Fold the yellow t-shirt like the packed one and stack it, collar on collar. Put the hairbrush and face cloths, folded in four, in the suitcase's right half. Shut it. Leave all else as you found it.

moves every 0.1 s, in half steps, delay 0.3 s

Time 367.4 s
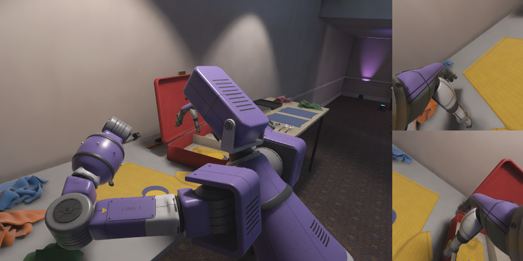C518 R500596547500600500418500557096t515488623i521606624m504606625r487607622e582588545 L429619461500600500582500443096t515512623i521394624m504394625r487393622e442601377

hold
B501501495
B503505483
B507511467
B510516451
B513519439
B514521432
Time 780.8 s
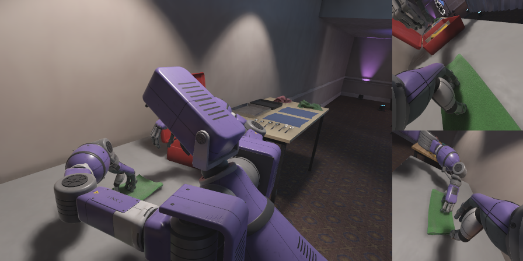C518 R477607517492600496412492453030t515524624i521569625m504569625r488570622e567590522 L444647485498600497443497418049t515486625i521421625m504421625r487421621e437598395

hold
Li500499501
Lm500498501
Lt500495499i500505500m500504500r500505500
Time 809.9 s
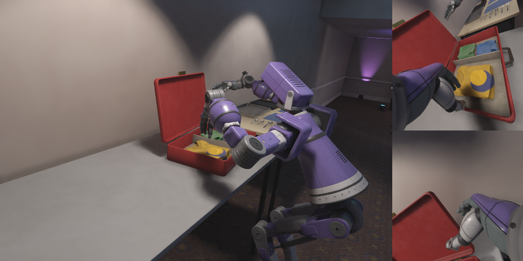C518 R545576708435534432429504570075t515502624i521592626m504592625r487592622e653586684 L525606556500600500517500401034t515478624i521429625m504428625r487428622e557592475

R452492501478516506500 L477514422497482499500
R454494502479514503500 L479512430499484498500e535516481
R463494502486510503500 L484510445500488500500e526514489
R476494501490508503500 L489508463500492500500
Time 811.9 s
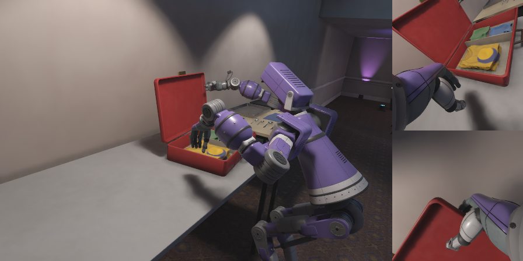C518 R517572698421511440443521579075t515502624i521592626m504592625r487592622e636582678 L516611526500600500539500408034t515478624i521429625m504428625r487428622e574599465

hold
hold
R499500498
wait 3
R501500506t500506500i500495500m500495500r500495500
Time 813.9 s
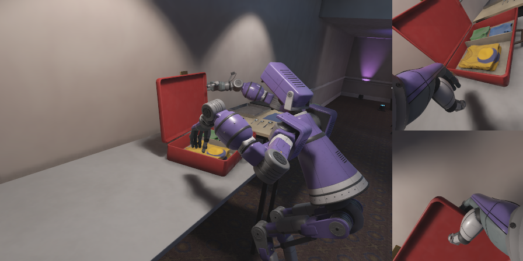C518 R523571696423507437438516577051t515515624i521581625m504579625r488581622e642585681 L516611526500600500539500408034t515478624i521429625m504428625r487428622e574599465

R526496489504484513500i501498501
R522498489505486511500
R518498491504488509500m500499500r500499499
R513498494503492505500i500498500
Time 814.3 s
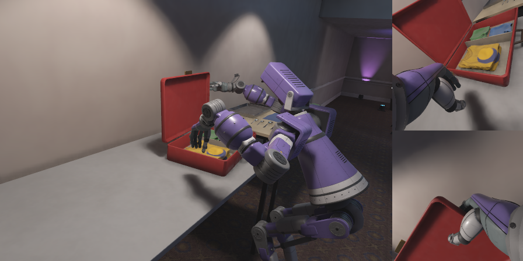C518 R528570693429502430430508571051t515514624i521581625m504580625r487581622e645591682 L516611526500600500539500408034t515478624i521429625m504428625r487428622e574599465

Rr500499500
hold
hold
R507500496502494504500i500498499r500499500
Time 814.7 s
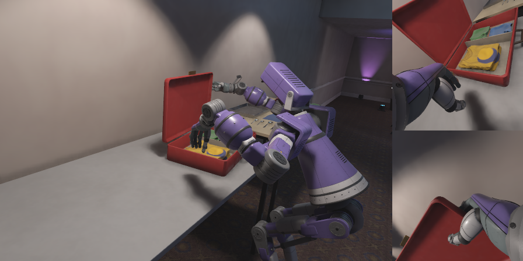C518 R531570692434501425425502566051t515514624i522580626m504580625r487581621e646596682 L516611526500600500539500408034t515478624i521429625m504428625r487428622e574599465

R514500493505488506500
R523500489509484509500i499499499
R531500485511480513500
R533502486512478514500
R531504487513478514500
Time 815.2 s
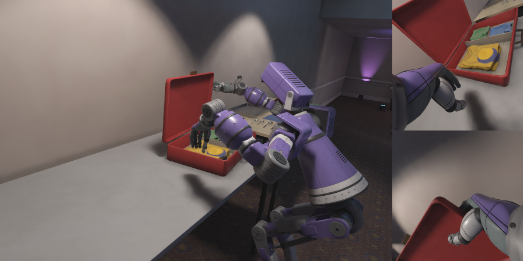C518 R533570691437501423423499563050t515514624i521579625m504580625r487580622e645597682 L516611526500600500539500408034t515478624i521429625m504428625r487428622e574599465

R532504484515478513500
R533504481516480514500i500499501
R535506481516482514500
R535510481516482514500
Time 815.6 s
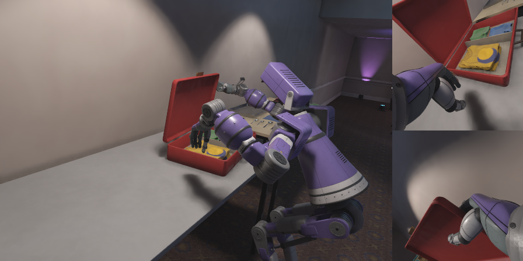C518 R540570688449502414415486551050t515514624i521579625m504580625r487580622e645601682 L516611526500600500539500408034t515478624i521429625m504428625r487428622e574599465

R537510480519482515500
R535512481519482515500i501499500
R533512481519484515500
R533514481520486514500i501500500
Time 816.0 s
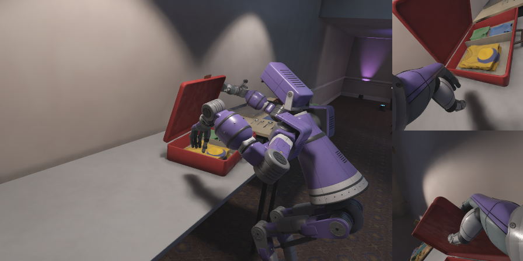C518 R548572684460508409411472537050t515514624i521579626m504580625r487580622e645604682 L516611526500600500539500408034t515478624i521429625m504428625r487428622e574599465

R535516481520486514500i500501500
R537518480520488514500
R534520479520488514500
R532520480521488516500
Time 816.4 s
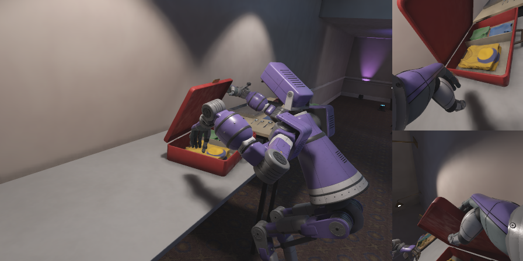C518 R555575680469518407412458522050t515514624i522579626m504579625r487580622e647607682 L516611526500600500539500408034t515478624i521429625m504428625r487428622e574599465

R532522480521490516500
R533524481521490516500
R533526481521492516500
R532530480521492516500
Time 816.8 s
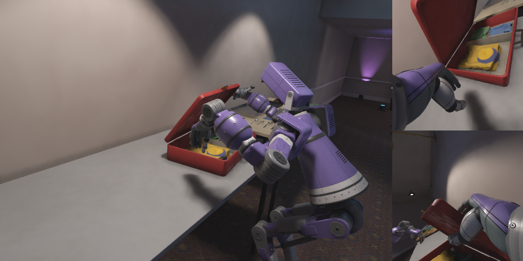C518 R563579675474529408416446507050t515514624i521579626m504579625r487580622e650610682 L516611526500600500539500408034t515478624i521429625m504428625r487428622e574599465

R532532480522494518500t500501500
R533534481520494519500
R531534482520494519500
R528536484520494517500
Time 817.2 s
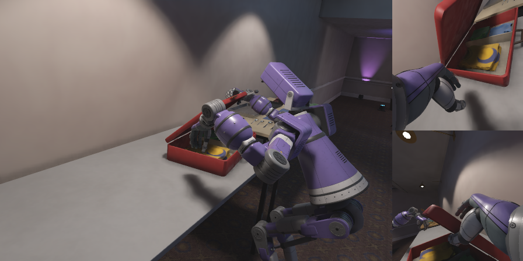C518 R570585671475540412423437493051t515514624i521579626m504579625r487580622e655615682 L516611526500600500539500408034t515478624i521429625m504428625r487428622e574599465

R527538482520496519500e533518495
R527540482520498519500
R526540485519500520500t500502500
R521538488515498517500t500502500
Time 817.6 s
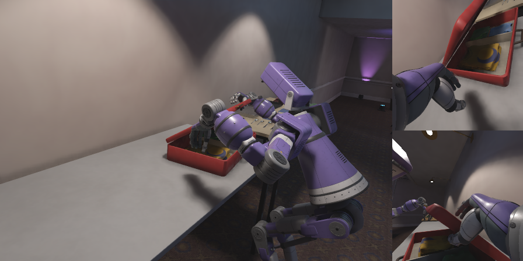C518 R576593668472550418433429480051t515514624i521579626m504579625r487580622e660620681 L516611526500600500539500408034t515478624i521429625m504428625r487428622e574599465

R515530490513498514500
R512522492509500509500
R507510496504500505500
R502502499
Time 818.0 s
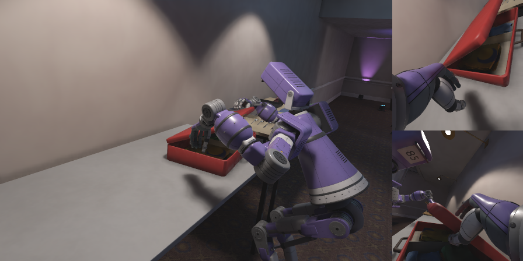C518 R581602665466556424443424469051t515514624i521579626m504579625r487580622e667625679 L516611526500600500539500408034t515478624i521429625m504428625r487428622e574599465

Rt501502500
hold
R500500500
R501504497504502503500
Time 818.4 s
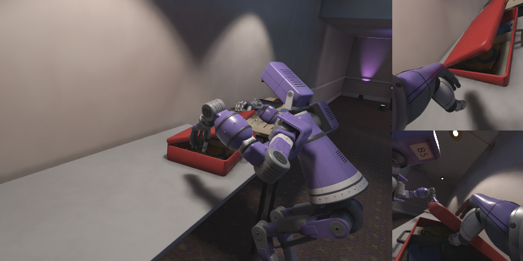C518 R583605664463557427447422466051t514514624i521579626m504579625r487580622e669627678 L516611526500600500539500408034t515478624i521429625m504428625r487428622e574599465

R505510496507504505500
R509514496509508509500
R510518493511510513500
R510520493512510514500
R510520493512510514500t501503500
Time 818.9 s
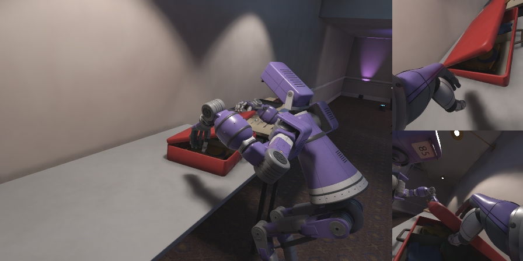C518 R583606664461558429448422465050t515514624i521579626m504579625r487580622e671627678 L516611526500600500539500408034t515478624i521429625m504428625r487428622e574599465

R510520493513510514500
R509522496513510514500
R509522496513510514500e532510489
R509522496512510514500e532512489
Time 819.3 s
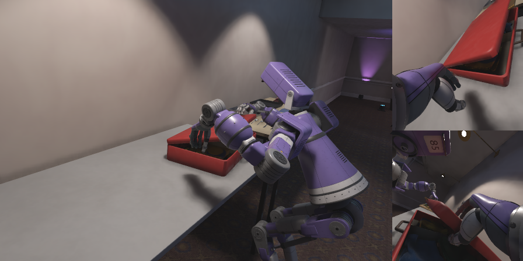C518 R584610663450559437453420462050t515514624i521579626m504579625r487580622e677631676 L516611526500600500539500408034t515478624i521429625m504428625r487428622e574599465

R509522496512510514500t501502500e529514486
R509522496512510514500
R507520496511508513500t501501500
R508522498508508512500
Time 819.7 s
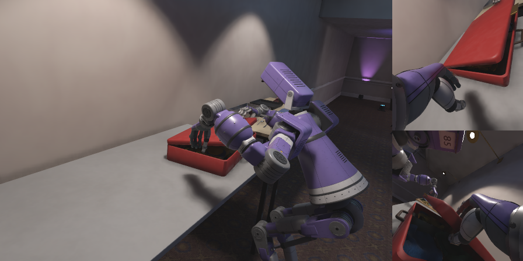C518 R586615662440559446458419458049t515515624i521579626m504579625r487580622e684634673 L516611526500600500539500408034t515478624i521429625m504428625r487428622e574599465

R506516499507506510500t501501500
R504510500505504506500
R504506503502502504500t501501500
R506502508
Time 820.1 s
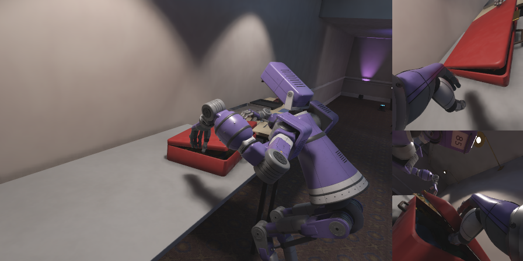C518 R587619662431556455464419454049t515515624i521579626m504579625r487580622e689638669 L516611526500600500539500408034t515478624i521429625m504428625r487428622e574599465

R506500513
R506500513t499501500
R505500511
R506500513
